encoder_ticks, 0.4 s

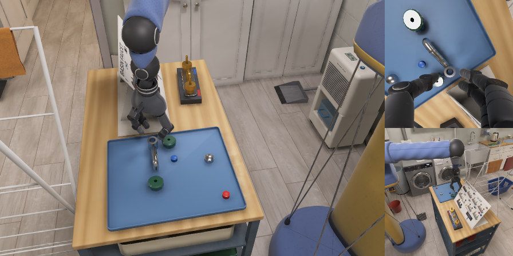R joints 97 37 -128 99 -61 -2 -160, 743 -297 94, -1 -9 -100, 65 -76 6, 45, tips 0 -35 177, 15 33 178, -15 33 178. Torso joints 915. Camera 881 475 837, -25 -68 -69, -94 34 0
3149,2468,596,3175,1353,2025,228,45,0,-35,177,15,33,178,-15,33,178,915

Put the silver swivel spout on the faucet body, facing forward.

3107,2458,588,3142,1384,2006,206,46,0,-35,177,15,33,178,-15,33,178,915
